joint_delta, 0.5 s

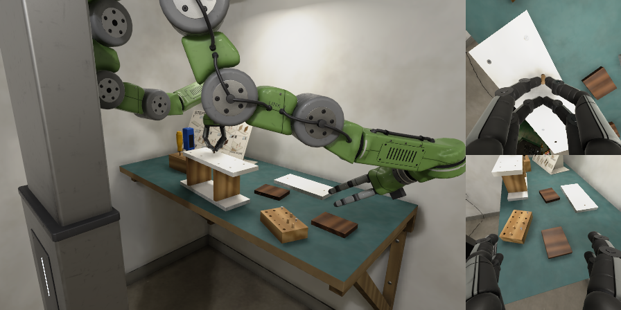R joints 39 19 43 18 95 -131 24, 530 -328 170, 18 78 -60, 97 -23 0, 126, tips 18 -79 144, 18 79 144, -18 79 144, -18 -79 144. L joints 7 -11 71 46 129 136 -94, 510 252 193, -1 0 -100, 81 -58 -1, 3, tips 19 9 147, 18 -11 147, -18 -6 146, -18 6 146. Torso joints 787. Base. Camera -263 -646 503, 67 69 -28, 72 -70 0

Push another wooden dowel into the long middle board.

Rt500500500i500500500m500499501r500500500 L502500494501506494503497t500492497i499512495m500508496r500492496
